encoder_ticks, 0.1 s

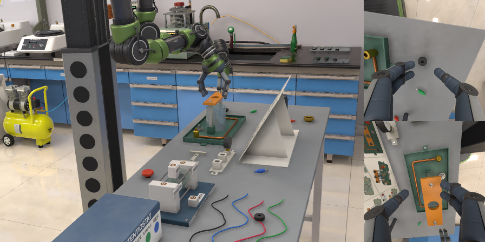R joints -59 0 96 -38 -83 -107, 345 93 186, 0 1 -100, -97 23 0, 63, tips 0 -40 145, 12 40 147, -12 40 146. L joints 29 -10 89 -37 -58 -113, 353 436 85, 0 1 -100, 16 99 1, 38, tips 0 29 145, 12 -27 146, -12 -27 147. Torso joints 799. Base. Camera 541 -1614 651, -18 93 -32, 98 17 -5
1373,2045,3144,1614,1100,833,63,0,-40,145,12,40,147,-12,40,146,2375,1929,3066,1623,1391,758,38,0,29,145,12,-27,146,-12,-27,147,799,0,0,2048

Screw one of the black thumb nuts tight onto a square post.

1454,1962,3235,1622,1122,783,40,0,-29,145,12,28,147,-12,28,146,2368,1946,3000,1615,1438,776,38,0,29,145,12,-26,146,-12,-27,147,800,0,0,2048
